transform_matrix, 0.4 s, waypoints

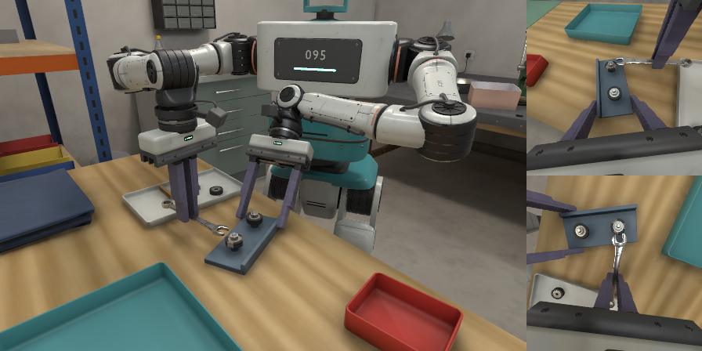R 499 -147 846, 0 0 -100, 95 -31 0, 12. L 425 -27 818, 65 -4 -76, -6 -100 0, 78. Base. Camera 964 186 1175, -85 -33 -42, -36 93 0
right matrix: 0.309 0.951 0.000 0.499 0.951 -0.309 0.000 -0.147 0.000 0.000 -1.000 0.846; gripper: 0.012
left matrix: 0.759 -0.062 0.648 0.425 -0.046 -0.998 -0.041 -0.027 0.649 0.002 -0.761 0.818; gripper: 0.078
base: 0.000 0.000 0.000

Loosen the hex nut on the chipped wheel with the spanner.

right matrix: 0.305 0.952 0.001 0.499 0.952 -0.305 0.003 -0.139 0.004 0.000 -1.000 0.845; gripper: 0.000
left matrix: 0.764 -0.071 0.642 0.425 -0.054 -0.997 -0.046 -0.027 0.643 0.000 -0.766 0.818; gripper: 0.060
